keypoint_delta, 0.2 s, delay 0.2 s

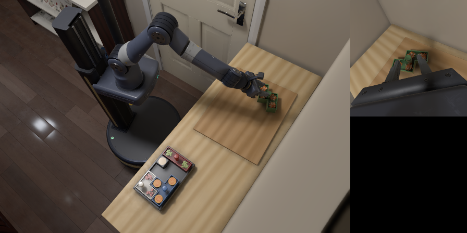R 314 1052 689, 75 65 12, 17 -1 -99, 46. Base. Camera 1175, -8 88 47, 100 9 0

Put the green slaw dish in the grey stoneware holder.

R515525506 B500500500
